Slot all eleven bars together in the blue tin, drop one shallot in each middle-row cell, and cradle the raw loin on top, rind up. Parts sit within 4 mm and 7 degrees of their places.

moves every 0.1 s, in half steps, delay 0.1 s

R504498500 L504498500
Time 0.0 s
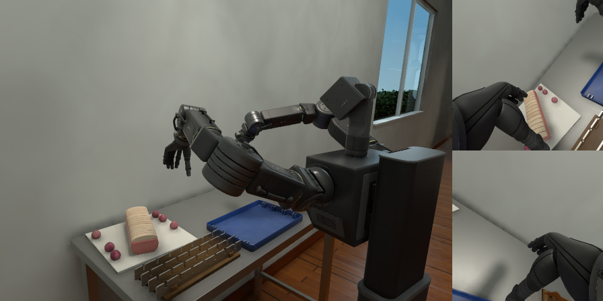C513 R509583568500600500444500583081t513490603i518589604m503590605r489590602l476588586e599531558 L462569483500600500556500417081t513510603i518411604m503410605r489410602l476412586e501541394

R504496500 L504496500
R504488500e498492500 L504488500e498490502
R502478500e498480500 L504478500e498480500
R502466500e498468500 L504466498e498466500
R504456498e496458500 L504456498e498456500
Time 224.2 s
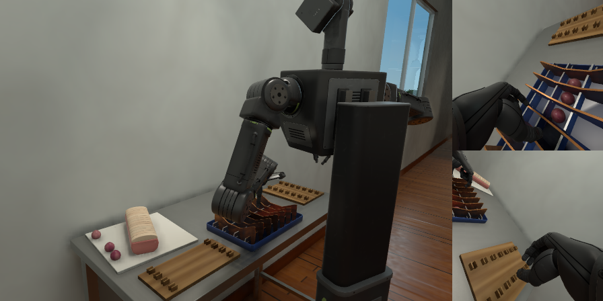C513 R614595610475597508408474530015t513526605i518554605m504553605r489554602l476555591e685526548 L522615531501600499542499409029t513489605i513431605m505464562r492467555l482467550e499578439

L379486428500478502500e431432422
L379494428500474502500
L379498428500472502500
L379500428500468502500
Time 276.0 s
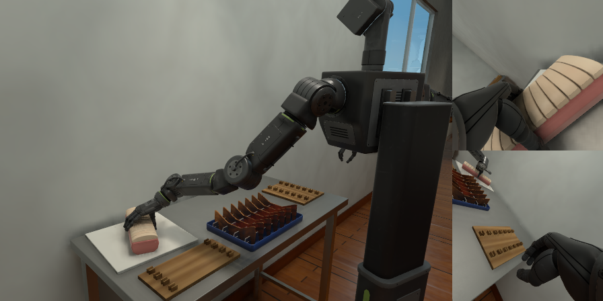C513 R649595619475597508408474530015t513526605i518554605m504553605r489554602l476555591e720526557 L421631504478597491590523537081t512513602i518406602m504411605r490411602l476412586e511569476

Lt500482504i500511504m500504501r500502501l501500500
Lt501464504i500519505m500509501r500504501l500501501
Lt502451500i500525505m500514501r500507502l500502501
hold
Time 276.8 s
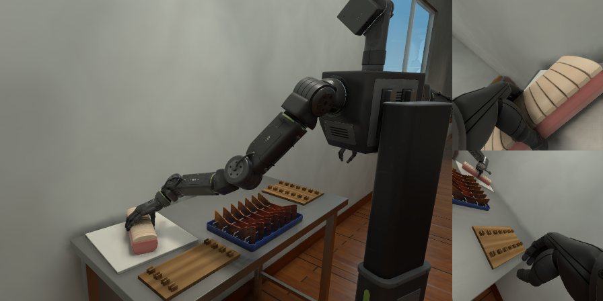C513 R649595620475597508408474530015t513526605i518554605m504553605r489554602l476555591e720526557 L421631504478597491590524537080t513505605i517410604m503415606r490415603l476413586e511570476

L500498498
L500494498
L500484498
L500470498500500498500
L502452498
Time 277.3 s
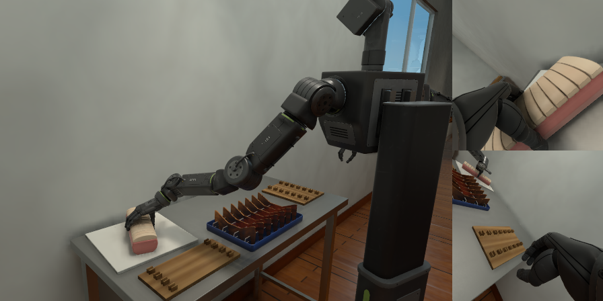C513 R648595620475597508408474530015t513526605i518554605m504553605r489554602l476555591e720526557 L421631504478597491590524537080t513506604i517412604m503416606r489415603l476412585e511570475

L502434498t501454498i500524504m501512500r500506501l500499500e493496470
L504426498
L504424500
L504426500i499523503l500502501
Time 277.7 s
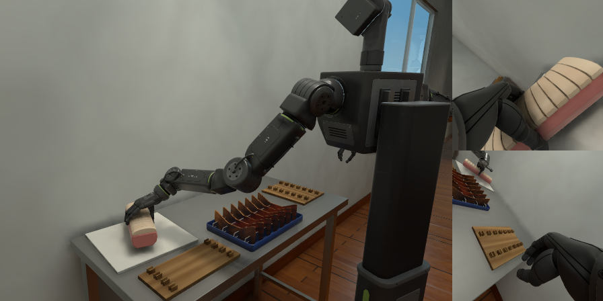C513 R648595619475597508408474530015t513526605i518554605m504553605r489554602l476555591e720525557 L421622504479597491590523537080t513507604i518413605m503416606r489416603l476411585e511570470

L504438500
L504458500
Li499520503m500513499l500499500
hold
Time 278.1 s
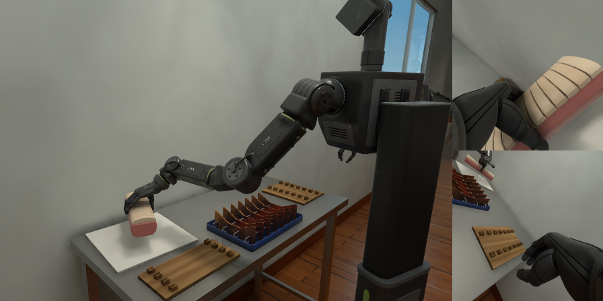C513 R648595619475597508408474530015t513526605i518554605m504553605r489554602l476555591e720525557 L421614504479597491590523537078t513506604i517415605m504416606r489416603l476413586e510569468

hold
L512474501500502500500t500454498r501506501l500502501
L522462504500504500500l500502501
L545454510500510502500l500503501
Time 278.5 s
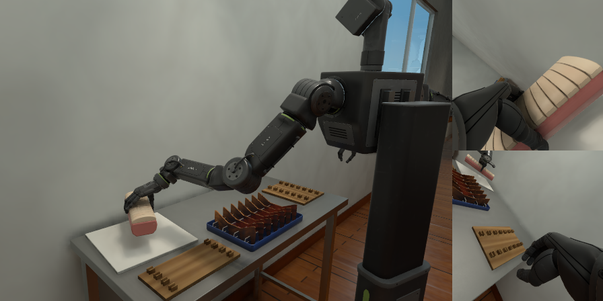C513 R648595620475597508408474530015t513526605i518554605m504553605r489554602l476555591e720525557 L421613504479597491590523536079t513506604i517414605m503416606r489416603l477414587e511569467

L565458514500514500500l500503502
L584464519500520500500
L590472520500524500500e536516449
L594478522500526500500e538512449
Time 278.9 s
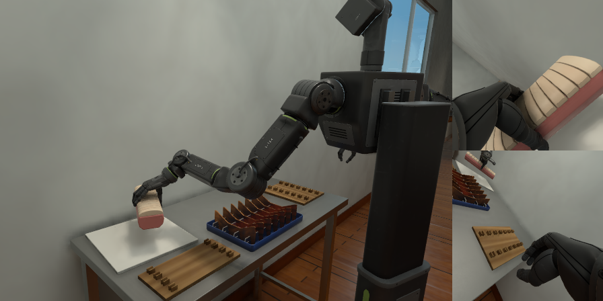C513 R648595619475597508408474530015t513526605i518554605m504553605r489554602l476555591e720525557 L431607507478597493593523528079t513506604i517414605m503416606r490416603l477417588e516572459

L596484522500528500500e538510451
L596488522500528500500t499454498i500519504m501513500l500501500e538508455
L596492522500530500500e536508455
L594492522500530500500e533504459
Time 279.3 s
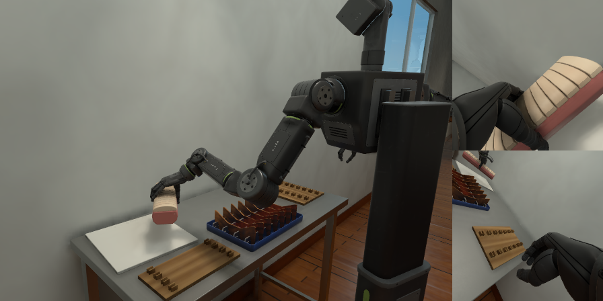C513 R648595619475597508408474530015t513526605i518554605m504553605r489554602l476555591e720525557 L447606511476597497596524513079t513506604i517413605m503416606r490416603l477417588e523574450

L596494522500530500500r500505501l499495497e533504461
L594494522500528500500e531500465
L594494522500528500500e529500467
L594492522500528500500e525498470
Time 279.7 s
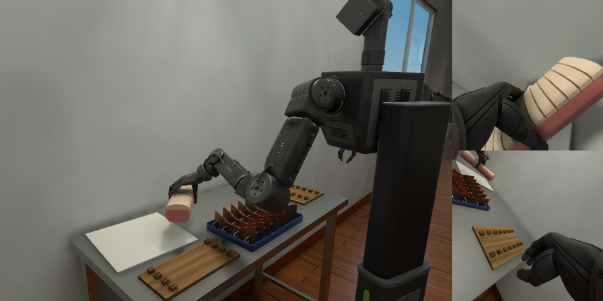C513 R648595619475597508408474530015t513526605i518554605m504553605r489554602l476555591e720525557 L462606515476597501597524496080t512507604i517412605m504417606r490416603l476413586e529574444

L596492522500530500500e525498470
L596494522500530500500e524496472
L594494522500530500500e522496476
L594492522500528500500t501453498i499519503r501505500l501499500e520496478
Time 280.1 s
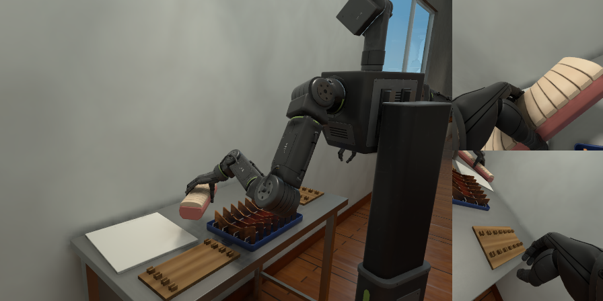C513 R648595620475597508408474530015t513526605i518554605m504553605r489554602l476555591e720526557 L478606519476597505595525480080t511507604i518412605m504417606r490416603l476412585e534574438

L594492522500528500500e518498480
L594492520500528500500e519498482
L592492520500530500500r500506501l500502501e533504487
L592492520500530500500e547510492
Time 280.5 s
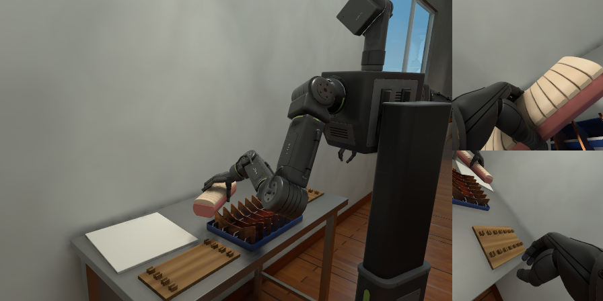C513 R648595620475597508408474530015t513526605i518554605m504553605r489554602l476555591e719526557 L494606524476597509590525464079t512506604i517415605m504416606r490416603l477411585e538574435

L594494522500530500500e546510494
L594494522500528500500e534506495
L592496520500528500500e522502494
L590500520500528498500t502454498l500499499e518500496
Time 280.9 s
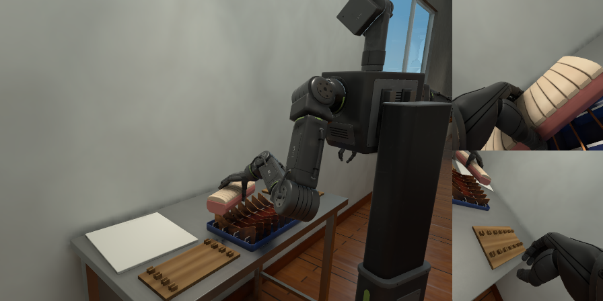C513 R648595620475597508408474530015t513526605i518554605m504553605r489554602l476555591e719526557 L510606528478597512582525449079t512506604i517414605m504416606r490416603l476413586e545575434

L588504520500528500500e518502498
L584512519500524500500e520504502
L576518516500520500500e522506502
L557524509500514498500e518504502
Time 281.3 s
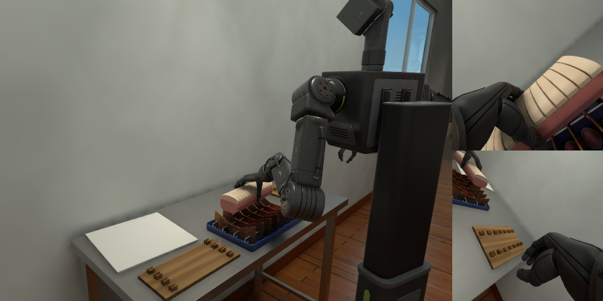C513 R648595620475597508408474530015t513526605i518554605m504553605r489554602l476555591e719526557 L524609532480597515573525437079t513506604i517414605m504416606r490416603l477412585e549576434

L537526505e512502503
L518518500500504500500
hold
Li500516503l500499500
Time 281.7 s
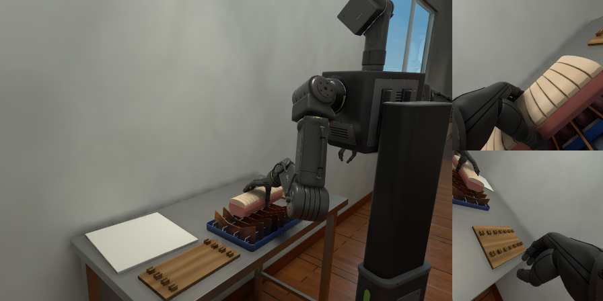C513 R649595620475597508408474530015t513526605i518554605m504553605r489554602l476555591e719526557 L531614533481597516570525433079t513506604i517414605m504416606r490416603l476412585e550576434

hold
hold
Lr500507501l500502501
hold
hold
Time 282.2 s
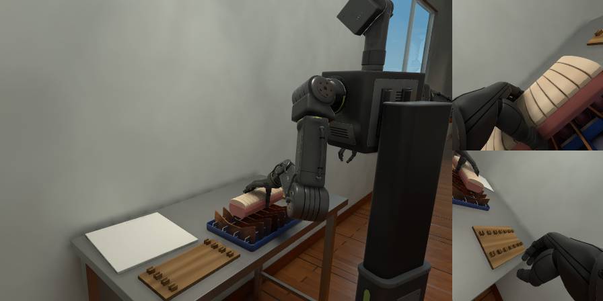C513 R649595620475597508408474530015t513526605i518554605m504553605r489554602l476555591e719526557 L531614533481597516570525433079t513506604i517414605m504416606r490416603l477412585e550576434

L502492496
Lt500455498i500516503l500499499
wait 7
L502504496
L502516496
L502524496
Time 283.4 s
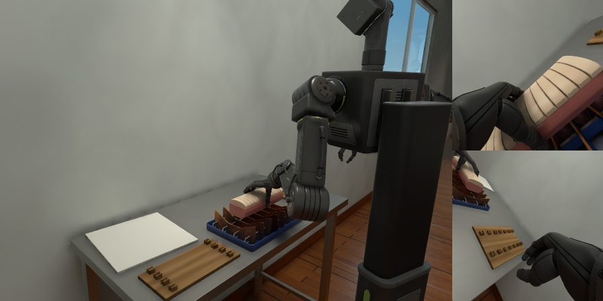C513 R649595620475597508408474530015t513526605i518554605m504553605r489554602l476555591e719526557 L531615533481597516570525433079t513506604i517414605m504416606r490416603l477412585e551576434

L500522496
L500518496
L500514496
L502506496
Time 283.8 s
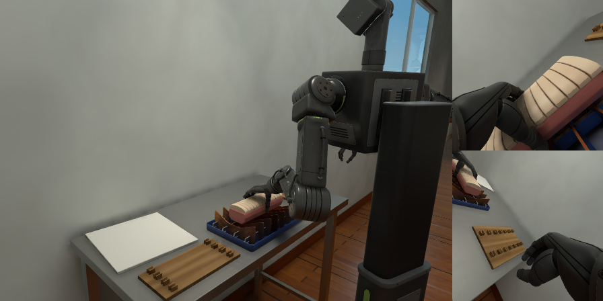C513 R649595620475597508408474530015t513526605i518554605m504553605r489554602l476555591e719526557 L531620533481597516570525433079t513506604i517414605m504416606r490416603l477412585e552576434

L502506498t499466501i500512503m500511500r501506501
Lt499489502i500504501m500504500r500502500
Lt500501500i500500501m500499500r500499500
Lt500501500i500501500m500499500r500499500l500498499
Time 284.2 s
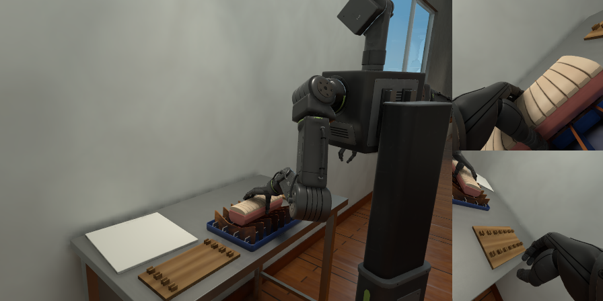C513 R649595619475597508408474530015t513526605i518554605m504553605r489554602l476555591e719526557 L531621533481597516570525433081t513508604i517411604m503415606r490415603l477412585e552576435

L500498496t500501500i500499500m500498500r500498500l500497498
Lm500498500r500498500l500497498
Lt501502499i500496498m500494498r500494498l500494496
Lt500507497i500496498m500492496r500492497l500494495
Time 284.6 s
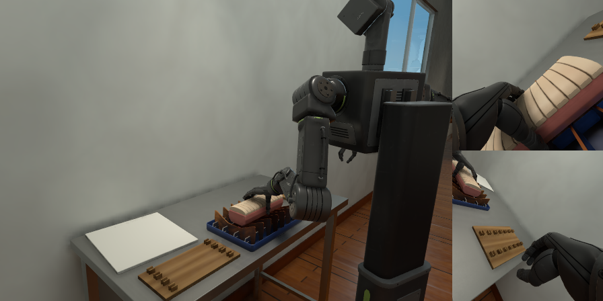C513 R649595620475597508408474530015t513526605i518554605m504553605r489554602l476555591e719526557 L531621533481597516570525433081t513511603i517407603m503412606r489412602l476408582e552576435

Lt500507496i500497497r500494497l500496497
Lt500504497i500497497m500497498l500500499
Lt500500499i500497497r500499499l499500500
Lt501499500i500498496l499500500
